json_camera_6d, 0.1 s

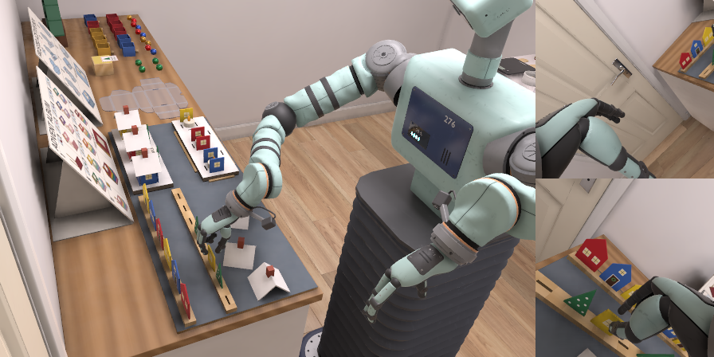R -125 160 1061, -15 80 58, -94 6 -32, 7, tips 12 26 104, 13 53 106, 5 37 62. L 195 187 716, -8 79 60, 91 -20 37, 81, tips 13 10 103, 18 -89 104, 3 -90 105. Base. Camera 849, 8 -79 -60
{"right": {"position": [-0.125, 0.160, 1.061], "rotation": [0.295, 0.594, -0.749, -0.944, 0.061, -0.323], "gripper": 0.007, "thumb": [0.012, 0.026, 0.104], "index": [0.013, 0.053, 0.106], "middle": [0.005, 0.037, 0.062]}, "left": {"position": [0.195, 0.187, 0.716], "rotation": [-0.415, -0.576, 0.704, 0.906, -0.197, 0.374], "gripper": 0.081, "thumb": [0.013, 0.010, 0.103], "index": [0.018, -0.089, 0.104], "middle": [0.003, -0.090, 0.105]}, "base": [0.000, 0.000, 0.000]}

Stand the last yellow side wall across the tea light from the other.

{"right": {"position": [-0.126, 0.166, 1.067], "rotation": [0.293, 0.592, -0.751, -0.945, 0.059, -0.323], "gripper": 0.006, "thumb": [0.012, 0.026, 0.104], "index": [0.013, 0.054, 0.105], "middle": [0.005, 0.036, 0.062]}, "left": {"position": [0.195, 0.186, 0.716], "rotation": [-0.415, -0.576, 0.704, 0.906, -0.196, 0.374], "gripper": 0.081, "thumb": [0.013, 0.010, 0.103], "index": [0.018, -0.089, 0.104], "middle": [0.003, -0.090, 0.105]}, "base": [0.000, 0.000, 0.000]}
